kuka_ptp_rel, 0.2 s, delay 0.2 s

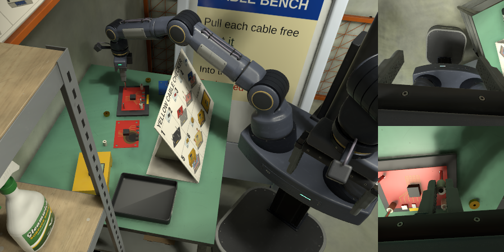R joints 77 50 -4 41 0 70 -35, 176 -802 93, 1 0 -100, -70 -71 0, 13. L joints -32 25 3 54 -19 111 29, 437 90 510, 0 0 -100, 0 -100 0, 110. Torso joints 576. Base. Camera 828 98 987, -52 -42 -74, -66 75 4

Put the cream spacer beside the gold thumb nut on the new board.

R: PTP_REL {A1 0.10, A2 1.50, A3 0.01, A4 -0.02, A5 0.07, A6 -1.49, A7 -0.01}
R: GRIP(0.0)
